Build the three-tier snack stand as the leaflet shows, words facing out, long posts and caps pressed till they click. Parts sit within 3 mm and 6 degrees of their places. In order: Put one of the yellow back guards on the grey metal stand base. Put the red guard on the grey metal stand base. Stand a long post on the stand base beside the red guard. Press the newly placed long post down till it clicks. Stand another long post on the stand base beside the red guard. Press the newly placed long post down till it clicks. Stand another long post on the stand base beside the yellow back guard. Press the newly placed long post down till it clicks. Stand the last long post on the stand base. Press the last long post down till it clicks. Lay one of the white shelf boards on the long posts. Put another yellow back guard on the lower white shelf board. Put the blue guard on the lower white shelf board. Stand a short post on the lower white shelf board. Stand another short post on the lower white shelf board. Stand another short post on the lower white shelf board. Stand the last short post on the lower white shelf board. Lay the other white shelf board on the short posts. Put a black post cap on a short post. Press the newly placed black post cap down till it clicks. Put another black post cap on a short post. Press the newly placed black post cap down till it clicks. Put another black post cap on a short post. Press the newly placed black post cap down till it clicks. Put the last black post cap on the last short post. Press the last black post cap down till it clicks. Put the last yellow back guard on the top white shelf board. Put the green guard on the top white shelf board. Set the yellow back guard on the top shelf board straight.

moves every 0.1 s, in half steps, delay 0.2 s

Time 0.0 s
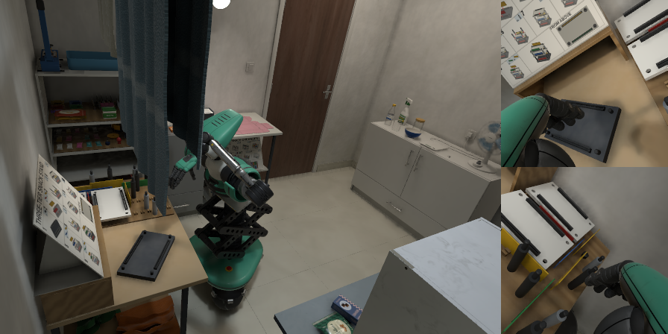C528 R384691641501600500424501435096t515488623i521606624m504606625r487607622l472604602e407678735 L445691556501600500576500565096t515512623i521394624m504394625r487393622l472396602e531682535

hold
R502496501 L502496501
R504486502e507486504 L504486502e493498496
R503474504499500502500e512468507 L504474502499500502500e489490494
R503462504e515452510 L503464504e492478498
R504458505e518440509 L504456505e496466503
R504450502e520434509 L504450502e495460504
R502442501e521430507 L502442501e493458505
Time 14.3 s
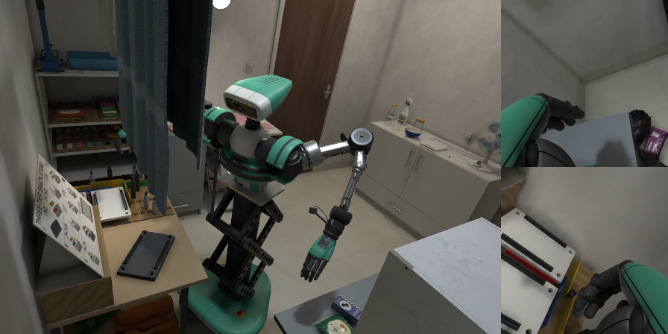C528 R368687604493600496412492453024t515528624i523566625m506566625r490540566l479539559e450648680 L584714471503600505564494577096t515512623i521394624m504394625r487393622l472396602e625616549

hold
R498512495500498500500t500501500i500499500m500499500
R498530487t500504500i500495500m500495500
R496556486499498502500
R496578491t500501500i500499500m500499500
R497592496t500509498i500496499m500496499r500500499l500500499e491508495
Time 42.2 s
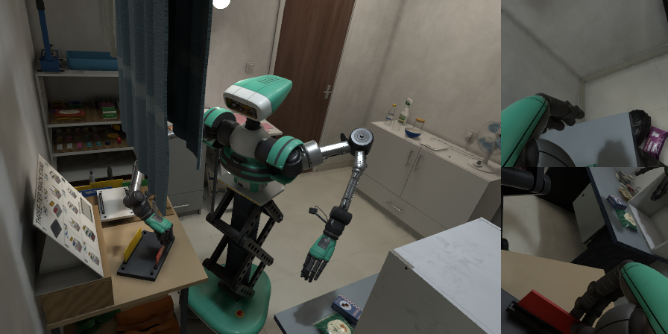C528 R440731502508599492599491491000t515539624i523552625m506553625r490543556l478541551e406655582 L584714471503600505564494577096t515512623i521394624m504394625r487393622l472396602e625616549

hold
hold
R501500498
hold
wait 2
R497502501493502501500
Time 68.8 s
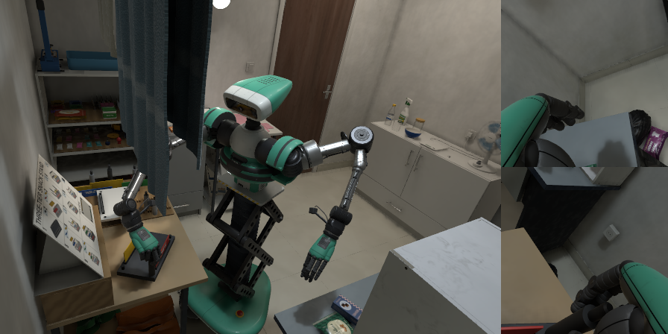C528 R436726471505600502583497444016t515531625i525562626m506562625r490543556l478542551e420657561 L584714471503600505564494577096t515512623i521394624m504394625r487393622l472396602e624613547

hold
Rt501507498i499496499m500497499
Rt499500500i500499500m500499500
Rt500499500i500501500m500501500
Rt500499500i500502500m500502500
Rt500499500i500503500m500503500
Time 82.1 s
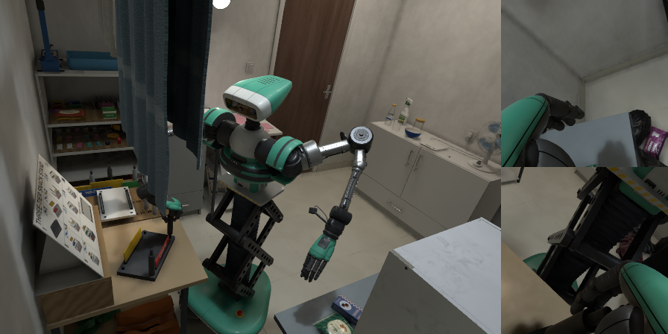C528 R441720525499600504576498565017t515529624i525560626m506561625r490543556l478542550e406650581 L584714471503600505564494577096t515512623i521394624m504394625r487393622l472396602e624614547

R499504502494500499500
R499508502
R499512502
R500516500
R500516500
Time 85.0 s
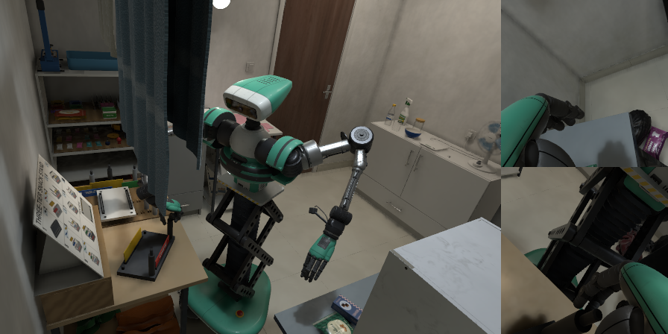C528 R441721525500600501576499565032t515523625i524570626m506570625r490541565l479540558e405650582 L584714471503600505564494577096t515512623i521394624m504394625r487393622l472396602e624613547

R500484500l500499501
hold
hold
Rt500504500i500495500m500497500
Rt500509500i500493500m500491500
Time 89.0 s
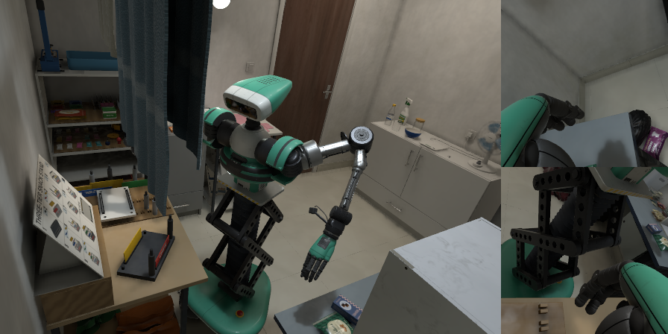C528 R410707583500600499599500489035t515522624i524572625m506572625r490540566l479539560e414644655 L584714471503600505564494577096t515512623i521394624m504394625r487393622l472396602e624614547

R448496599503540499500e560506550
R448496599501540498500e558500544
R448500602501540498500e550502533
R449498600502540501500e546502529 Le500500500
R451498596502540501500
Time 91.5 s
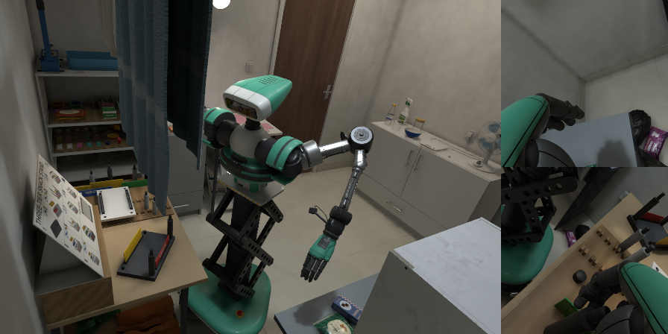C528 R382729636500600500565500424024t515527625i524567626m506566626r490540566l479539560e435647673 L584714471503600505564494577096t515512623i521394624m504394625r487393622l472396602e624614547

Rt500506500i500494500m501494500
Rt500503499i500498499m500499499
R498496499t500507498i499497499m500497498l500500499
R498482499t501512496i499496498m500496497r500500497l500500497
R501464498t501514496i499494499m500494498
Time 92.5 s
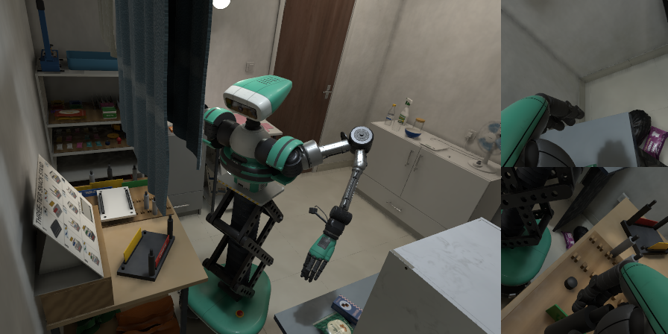C528 R382718636499600500565500424017t515531624i524563625m506563626r491540561l479540555e438646675 L584714471503600505564494577096t515512623i521394624m504394625r487393622l472396602e624613547

Rr500501497l500500498
R499496497
R499478488
R499462472500498500500r499501498l500501499
R498466449500494500500
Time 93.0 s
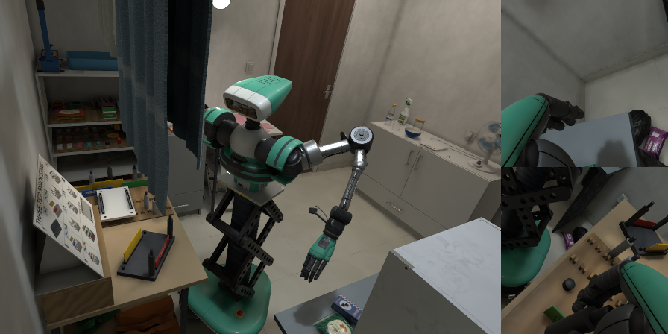C528 R382717636500600500565500424017t515531625i524563625m507563625r490541558l479540553e438646675 L584714471503600505564494577096t515512623i521394624m504394625r487393622l472396602e624613547

R496482426500490500500
R497494403500488500500r500502499l500501499
R499498391498488499500
R502500386498488499500
R504500385497488501500
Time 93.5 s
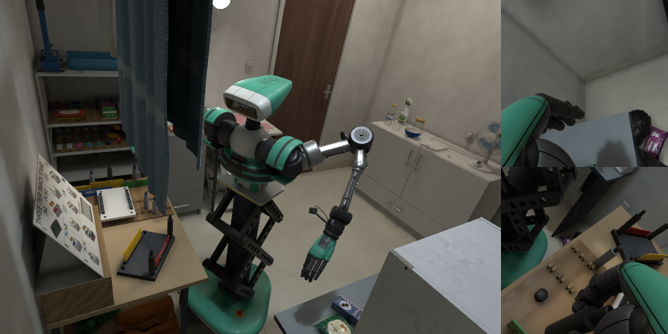C528 R382712615500600500571500430017t515531625i524563625m507563625r490543556l478542551e431645671 L584714471503600505564494577096t515512623i521394624m504394625r487393622l472396602e624613547

R509500385499486502500
R512500384500486500500
R515500386498486499500
R517500387498486499500
R525500389497484501500
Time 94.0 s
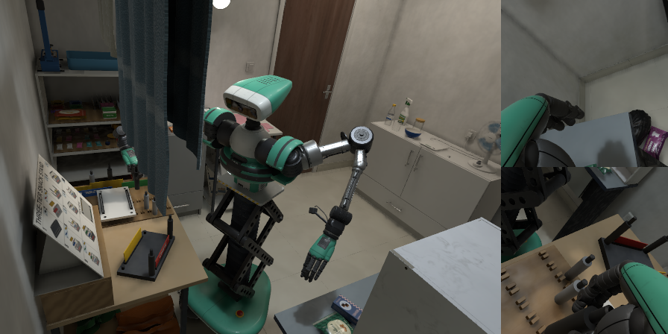C528 R384712586501600500579499439017t515531625i524563625m507563625r490543556l478542551e416645657 L584714471503600505564494577096t515512623i521394624m504394625r487393622l472396602e624613547

R529500389499484502500
R537500391498482499500
R544500395498482499500e461494423
R552500397498482499500e469490425
R557498401499484502500e473492422
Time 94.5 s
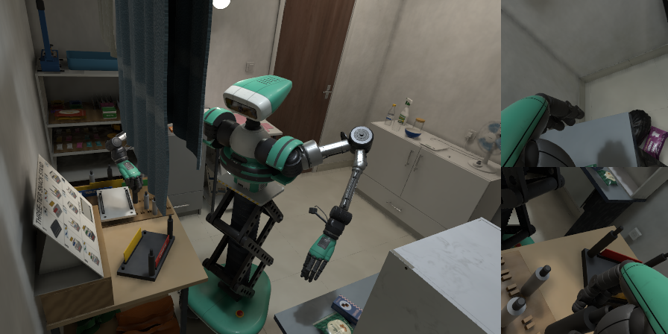C528 R392712560502600499587498450017t515531625i524563625m507563625r490543556l478542551e407645643 L584714471503600505564494577096t515512623i521394624m504394625r487393622l472396602e624613547

R560500403500484500500
R561502406498486499500
R555508414498486499500
R546518429497488501500
R528532456e497508451
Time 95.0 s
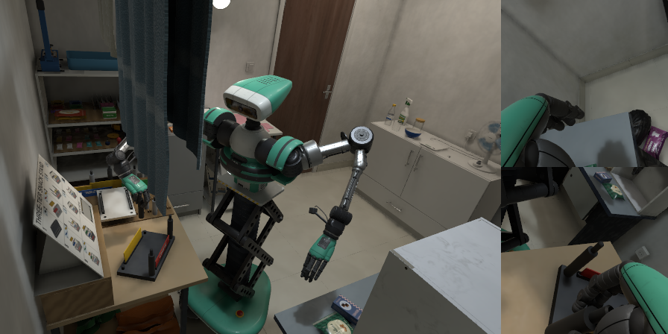C528 R408713534502600500593498465017t515531625i524563625m507563625r490543556l478542551e400644618 L584714471503600505564494577096t515512623i521394624m504394625r487393622l472396602e624613547

R513542480
R502530496
hold
R500500500
R500500500
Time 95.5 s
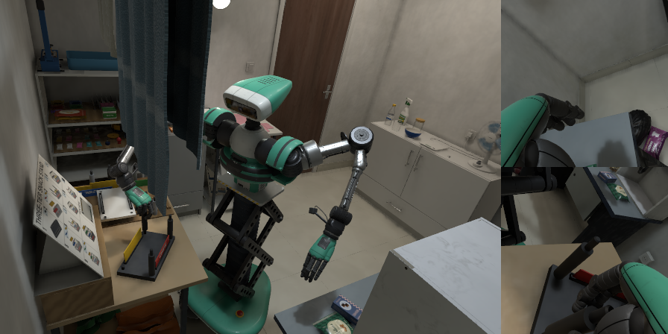C528 R412720528502600499594498467017t515531625i524563625m507563625r490543556l478542551e399646611 L584714471503600505564494577096t515512623i521394624m504394625r487393622l472396602e624614547

hold
R500502500502498501500t502513497m499494498
R502504501504498502500
R502510501
R500516500
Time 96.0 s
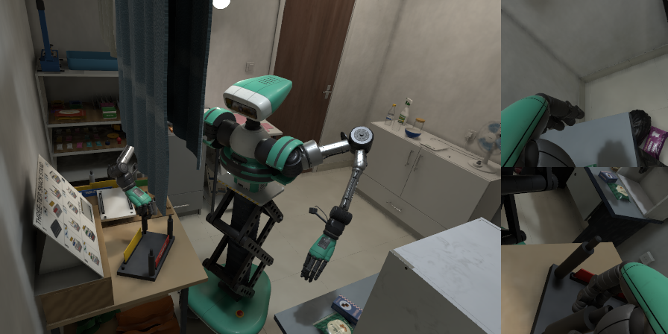C528 R412721527501600499595499468017t516531625i524563625m506563625r490543556l478542551e399647611 L584714471503600505564494577096t515512623i521394624m504394625r487393622l472396602e624613547

R500524500
R500528500
R500520500
hold
hold
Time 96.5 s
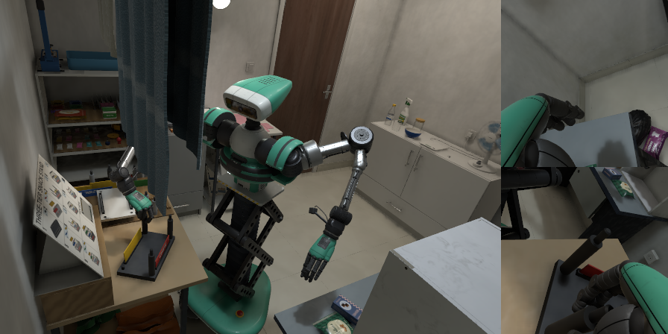C528 R412726528501600500595499468017t516531625i524563625m506563625r490543556l478542551e399648609 L584714471503600505564494577096t515512623i521394624m504394625r487393622l472396602e624614547

hold
Rt500506498i500497499m500497499
Rt500501500i500499500m500499500
Rt500499500i500501500m500501500
Rt500499500i500502500m500502500
Rt500498500i500503500m500503500
Rt500498500i500503500m500503500
Rt500494500i500505500m500505500r500498504l500499503
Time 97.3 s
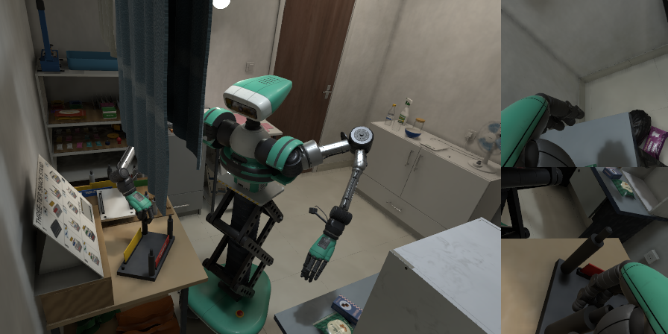C528 R412726527501600500595500468021t516529625i524565625m506565626r490543556l478542551e400649609 L584714471503600505564494577096t515512623i521394624m504394625r487393622l472396602e624614547

Ri500503500r500499503
Rt499497499r500498507l501498506
Rr500500504
Rr500500504l500500503
Rr500500502l500500502
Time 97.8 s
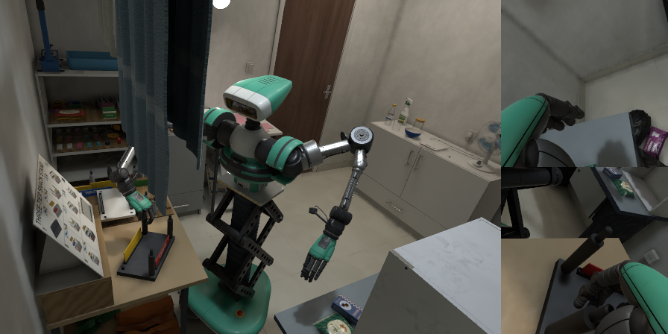C528 R412726527501600500595499468031t515523625i524569625m506570626r490541562l478540556e400649609 L584714471503600505564494577096t515512623i521394624m504394625r487393622l472396602e624614547

R500490500r500500502
R500474500
R500464500r500499501l501500501
R499464502r500499501
R499470502499500502500e499482506
R500474500
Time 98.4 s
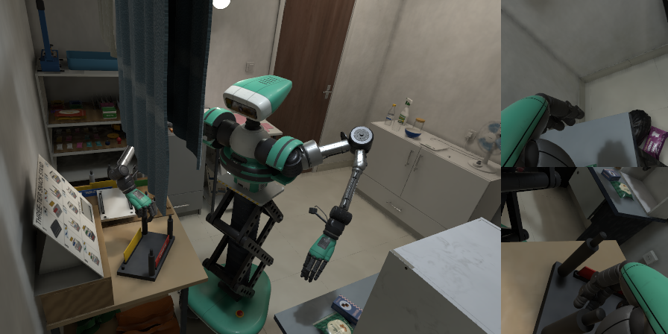C528 R412722527501600500595500468031t515523624i524569625m506570626r490541565l479539559e399647610 L584714471503600505564494577096t515512623i521394624m504394625r487393622l472396602e624613547

R503482499
hold
hold
hold
Rt500505500i500494500m500494499
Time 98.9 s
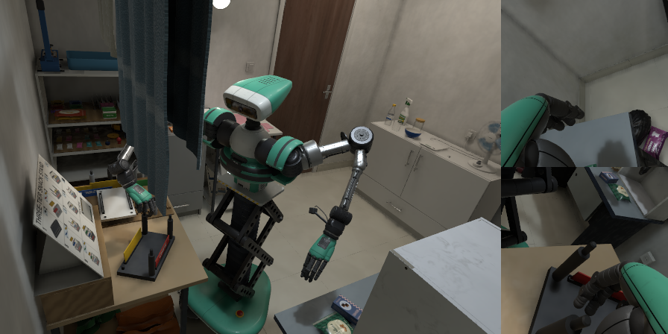C528 R413717528500600500595500468031t515523624i524569625m506570626r490540566l479539559e399645611 L584714471503600505564494577096t515512623i521394624m504394625r487393622l472396602e624614547

Rt500511500i500489500m500488499
Rt500504499i499498499m500498499
Rt502517495i498492497m500492497r500500498l500500499
Rt500502500i500497500m500496500r500500501l500499500
Ri501499501m500497501r500500501
Rt500499500i500502500m500501500
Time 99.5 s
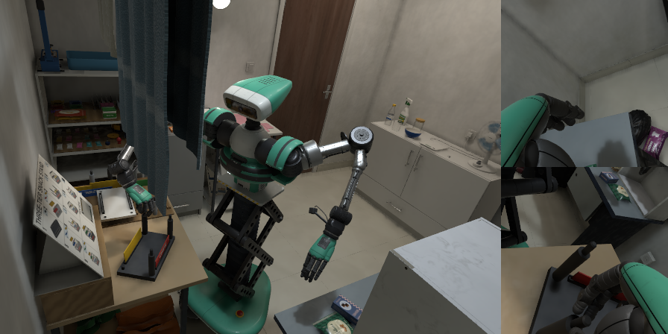C528 R413717528500600500595500468007t516537622i523559624m506559624r490540565l479539559e399645611 L584714471503600505564494577096t515512623i521394624m504394625r487393622l472396602e624614547

Rt502517494i499492497m500492496r500500498l500501498
Rt503528488i498486495m499487494r500500497l501500497
Rt499495502i500503501m500502501r500500501l500500501
Rt500508497i499497499m500496498r499500500l500500501
Rt502520491i498491496m500489495r500501498l500501498
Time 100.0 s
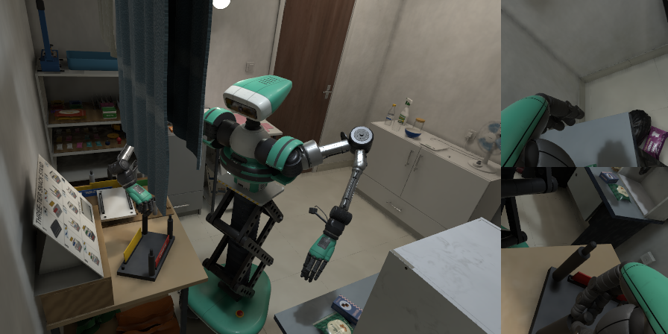C528 R413717528500600500595500468002t516540622i524557624m505557624r490540564l479539557e399645611 L584714471503600505564494577096t515512623i521394624m504394625r487393622l472396602e624614547

R499506502t503524488i498488495m500488494r500500497
R499516502t502522490m499487494r500500497
R499526502t501520491i498490496r500500497l501501498
R499534502t501518492m500488495l501501498
R497536501t501516493i498491497m501492497r500501497l500501498
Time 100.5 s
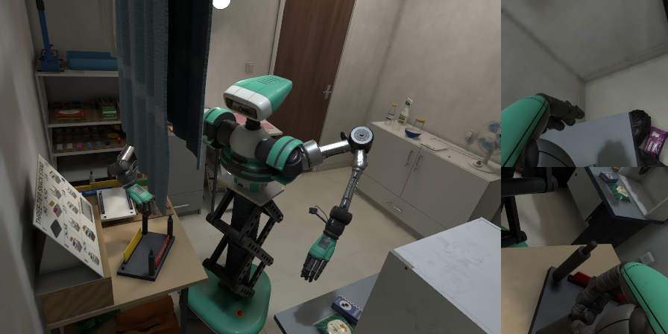C528 R413718527500600499595500468000t517542621i524557624m505557623r490540562l479540556e399645611 L584714471503600505564494577096t515512623i521394624m504394625r487393622l472396602e624613547

Rt501515494i498492498m501493497l500500498
Ri498493498r500501497l500500498
R498534504t500515494m500494498l500501498
Rt500514494i498494498
R498524504t500514495m500495498r499501499l500501499
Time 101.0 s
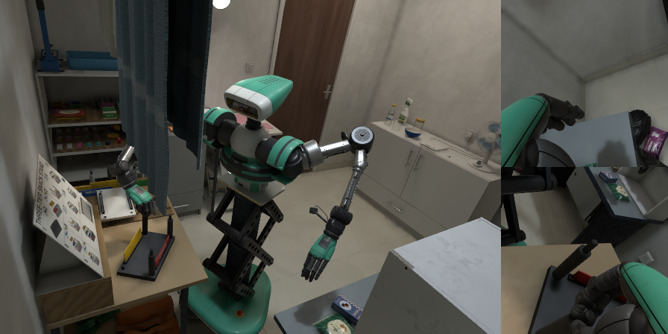C528 R413718527500600499595499468000t517541622i524556623m506555623r490542557l479541552e399646611 L584714471503600504564495577096t515512623i521394624m504394625r487393622l472396602e624613547

R499508502
R499490502t500515494m500494498r500501499
R500474500
R503458499t500507497i499496499m500496498
R504446497t500499500i500499500m500499499e500476504
R500440504i500500499m500500499r499500500
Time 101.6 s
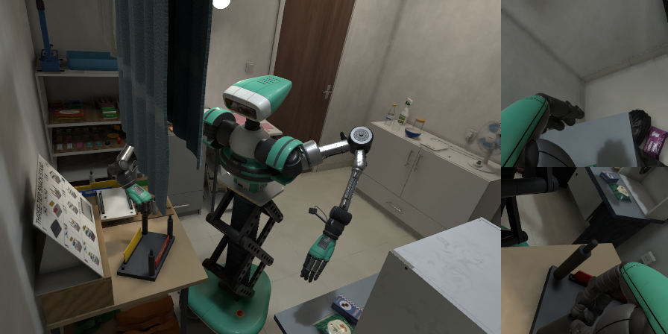C528 R412717528500600500595500468001t517541622i524558624m505556624r490543556l478542551e399646611 L584714470504600505564494577096t515512623i521394624m504394625r487393622l472396602e624614547

R489444517t500498500i500501499m500502499
R478460525500504500500t499490502i500508501m501509501r500500503l500498504
R473478529501512498500t498489502m501509502r500499504l500499503
R470494536501518498500t498490502i500506501m501508502r500498507l501498505
R465500545500524500500t499489501i500508501m500509501l500500503
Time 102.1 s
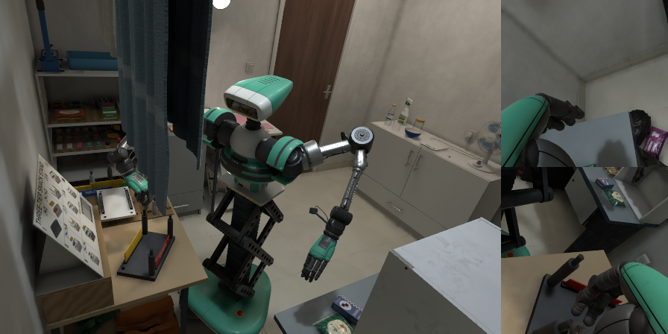C528 R410704530499600499594500467006t517538622i524560624m505558623r490543557l478541552e400641616 L584714471503600505564494577096t515512623i521394624m504394625r487393622l472396602e624613547

R456504558500528500500r500501503l500500503
R443506574500532500500m500505500r500500502l500500502
R433506584500536500500r500500502
R430506590500538500500t500499500
R429508591500538500500r500499501l501500501
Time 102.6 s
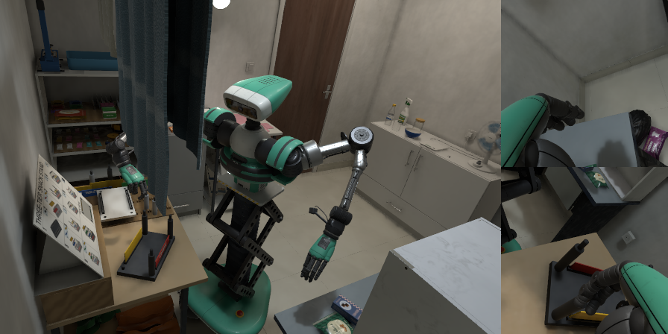C528 R400704543500600499585500447033t515523624i524571626m506571625r490541564l478540558e402642631 L584714471503600505564494577096t515512623i521394624m504394625r487393622l472396602e624614547

R429508591501536498500
R428506589501536498500l501499501
R429506587500536500500
R430506590502538501500
R429506591502538501500
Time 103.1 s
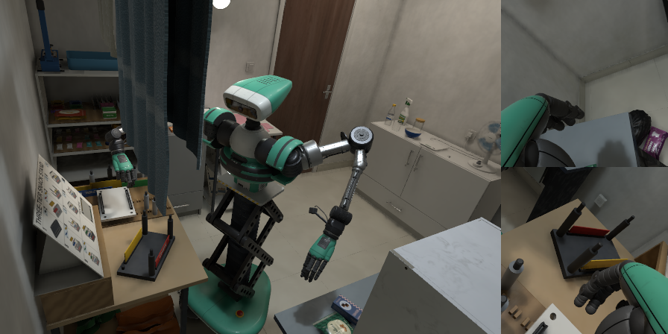C528 R379706568501600499561499420034t515522624i524571626m506572625r490540566l479539559e412644652 L584714471503600505564494577096t515512623i521394624m504394625r487393622l472396602e624614547

R429506591502536501500e524506528
R428506589500536500500e519508524 Le500498500
R428506589500536500500e516508517
R428502589500538500500
R432508591502538501500
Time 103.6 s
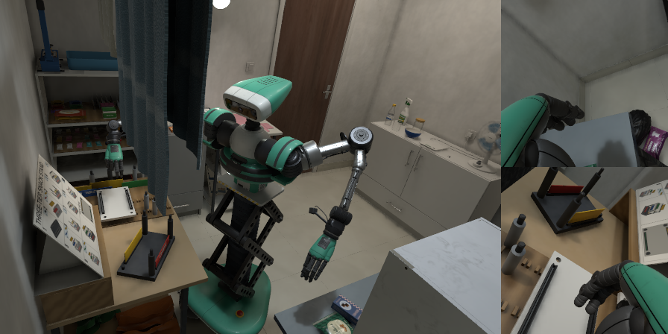C528 R361707591500600499531499405034t515522624i524571626m506572625r490540566l479539559e418645659 L584714471503600505564494577096t515512623i521394624m504394625r487393622l472396602e624613547

R430506590502538501500
R435506584502534501500
R444506572502528501500
R459504551502520501500
R481502524502510501500
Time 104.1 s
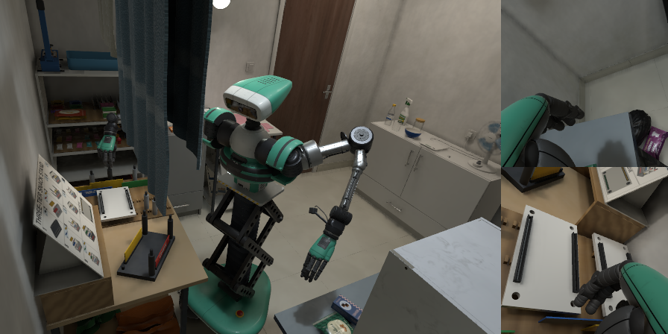C528 R344709611501600499502499400034t515522624i524571626m506572625r490540566l479539559e418645659 L584714471503600505564494577096t515512623i521394624m504394625r487393622l472396602e624614547

hold
hold
R500520500
R500542500
R500560500502500501500
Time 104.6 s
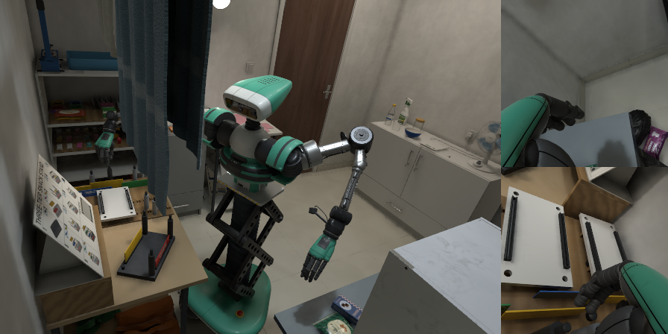C528 R339709618500600500493500400034t515522624i524571626m506572625r490540566l479539559e417645658 L584714471503600505564494577096t515512623i521394624m504394625r487393622l472396602e624614547

R500564500t500502500i500496500m500498500
R500556500t500504500i500494500m500495500
R500542500t500504500i500494500
R500524500t500504500i500494500m500495500
Rt500504500i500494500m500495500
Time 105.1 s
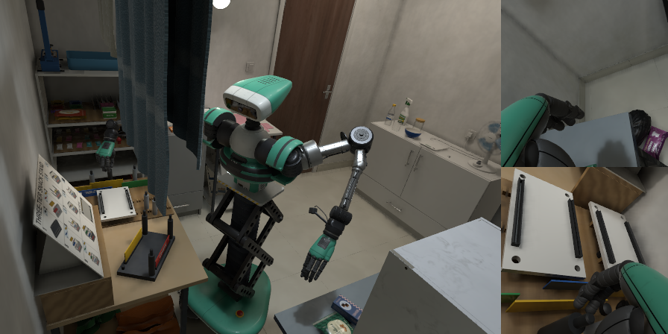C528 R339723618500600501493501400030t515524624i524568626m506570625r490540566l479539559e414646655 L584714471503600505564494577096t515512623i521394624m504394625r487393622l472396602e624614547

Ri500494499m500495500
Rt500499500i500498499m500495500
Rm500495500
R500496500i499500500m500495500
R500482500t500506499i499498500m500500499
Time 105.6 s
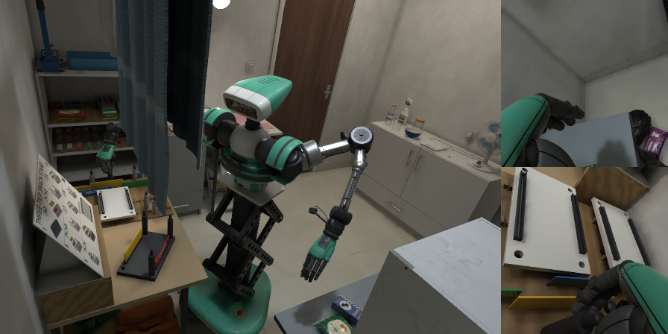C528 R339726618500600501493501400019t515527624i524561625m506562625r490540566l479539559e413646653 L584714471503600505564494577096t515512623i521394624m504394625r487393622l472396602e624614547

R502464501t500511498i499496499m500499498r500501498l500500498
R501448498t501514497i499495499m500497498r500500497
R501442498t501508499i499496499m500497499r500500497l501500497
R500460500m500496499r500500497
Ri499495498m500496498r500500497l501501498
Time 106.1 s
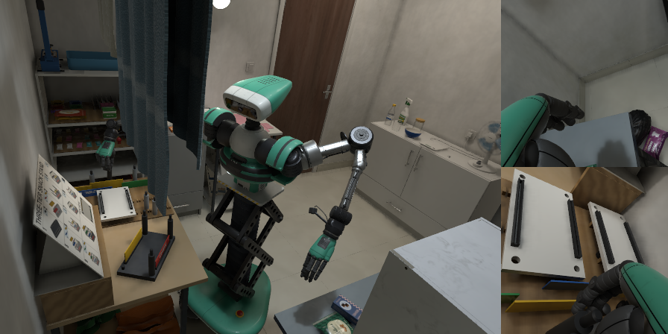C528 R339720618500600501493501400017t515529624i524561626m506561625r490540564l479539558e415646656 L584714471503600505564494577096t515512623i521394624m504394625r487393622l472396602e624614547

Rt501507498r500500497l500500498
hold
R501496498m500497499r500501497l500500498
R507478488
R512460473
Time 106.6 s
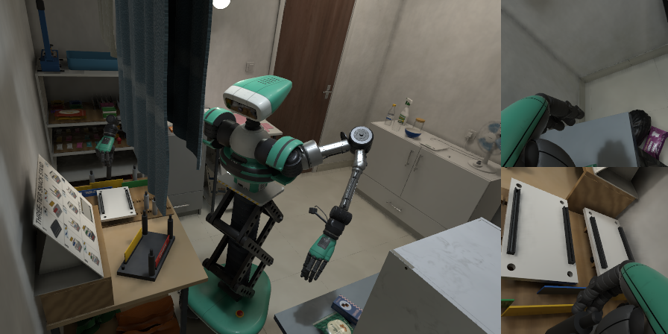C528 R339715618500600501493501400018t515528624i523560625m506561625r490540560l479539554e416645657 L584714471503600505564494577096t515512623i521394624m504394625r487393622l472396602e624614547

R525458443i500496499r500501498l500501499
R538470416498500499500e516504513
R546480400499500497500e510504507
R546486395r500502499l500501499e503504499
R547486394
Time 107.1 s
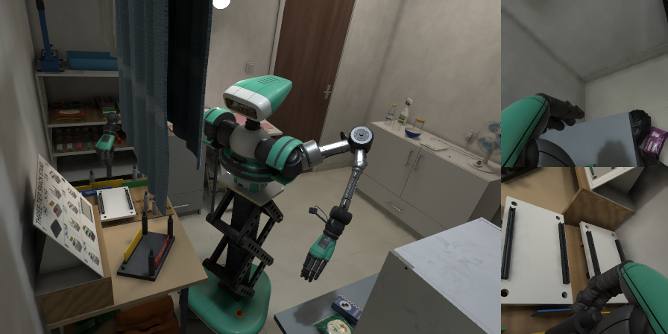C528 R344708607500600501493501400018t515528624i524561625m506561625r490541557l478540552e419645660 L584714471503600505564494577096t515512623i521394624m504394625r487393622l472396602e624614547

R549488395499500497500
R549488395
R549486395499500497500
R549488395
R547486394
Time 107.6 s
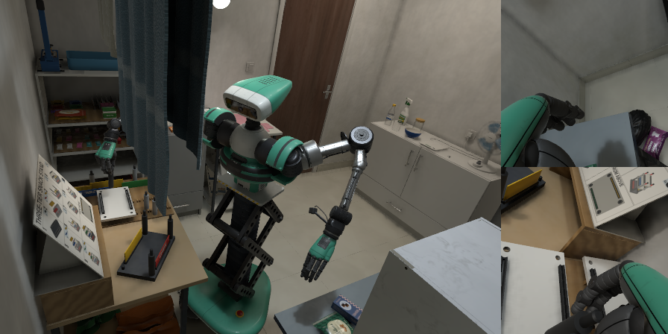C528 R358704578502600501493501400018t515528624i524561625m506561625r490543556l478541551e416644657 L584714471503600505564494577096t515512623i521394624m504394625r487393622l472396602e624613547

R547486394499500497500
R549488395
R549488395
R547488394
R546486395499500497500e466484432
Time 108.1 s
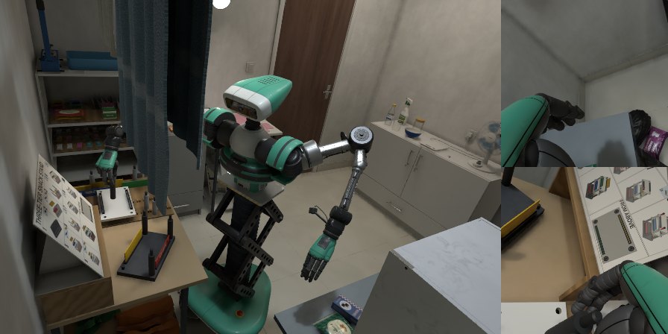C528 R369701554504600501493502400018t515528624i524561625m506561625r490543556l478541551e410643649 L584714471503600505564494577096t515512623i521394624m504394625r487393622l472396602e624613547

R548486396
R546486395t501509498
R549490395t501510497i499495498m500496498
R549486395501500498500t501509498i499495499m500496499
R548486396t501510497
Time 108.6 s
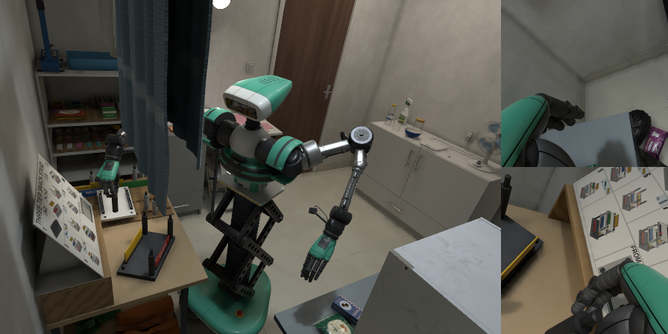C528 R382698527505600502493502400018t515528624i524561625m506561625r490543556l478541551e402640631 L584714471503600505564494577096t515512623i521394624m504394625r487393622l472396602e624613547

R548488396499500497500t501508498e492486403
R549490395t501509498i499494498m500495498e499488407
R549494395498500499500t501510498e506490399
R548502396499500497500e513496403
R544520399t501511497m499495498
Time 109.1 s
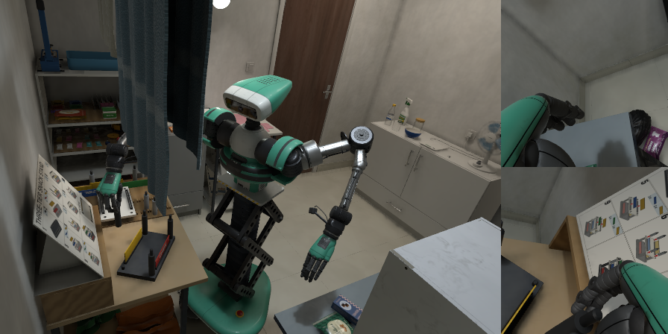C528 R396695498508600502493503400017t515528624i524560625m507561625r490543556l478541551e400637602 L584714471503600505564494577096t515512623i521394624m504394625r487393622l472396602e624613547

R542540407
R533568429
R520588454
R507588479e513538471
R501570494e508526484
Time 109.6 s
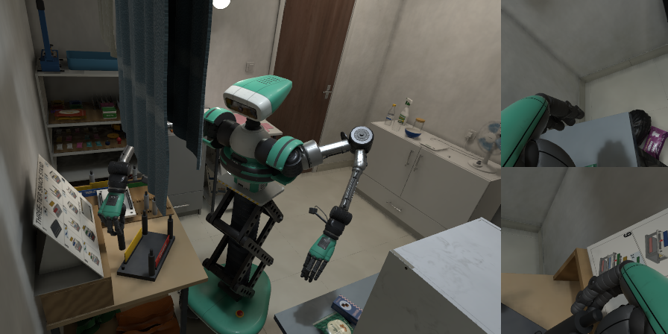C528 R407705475509600503493503400017t515529624i524560625m506561625r490543556l478541551e406643581 L584714470503600505564494577096t515512623i521394624m504394625r487393622l472396602e624613547

R499540502
R498516504499500502500t501507498i499496498m500497498
hold
Rm500497499
hold
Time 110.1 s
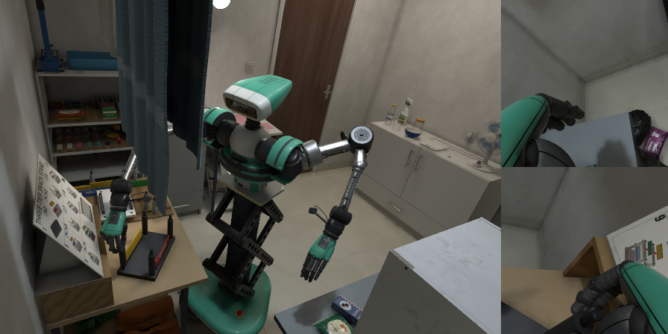C528 R408718473509600502493503400017t515528624i524560625m506561625r490543556l478541551e407647578 L584714471503600505564494577096t515512623i521394624m504394625r487393622l472396602e624613547

R498500504496500503500
R499502506495502504500
R500502504495502504500
hold
R500508500
